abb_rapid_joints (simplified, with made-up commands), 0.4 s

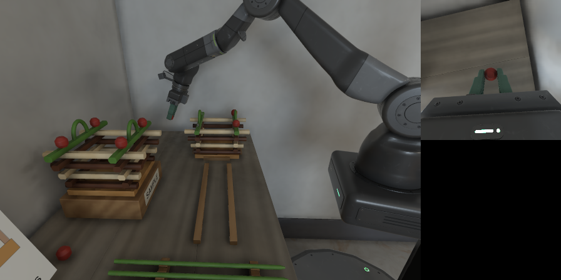R joints 11 62 48 10 49 -26, 795 -179 125, 37 6 -93, 17 -98 1, 24. Torso joints 428. Base. Camera 331 597 397, 31 -86 -40, -94 -34 -1
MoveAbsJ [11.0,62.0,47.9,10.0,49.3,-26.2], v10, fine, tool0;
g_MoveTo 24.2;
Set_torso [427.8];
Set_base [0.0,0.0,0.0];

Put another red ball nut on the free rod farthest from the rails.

MoveAbsJ [19.7,54.3,51.6,22.2,67.2,-75.8], v300, fine, tool0;
g_MoveTo 13.9;
Set_base [0.1,0.1,0.0];
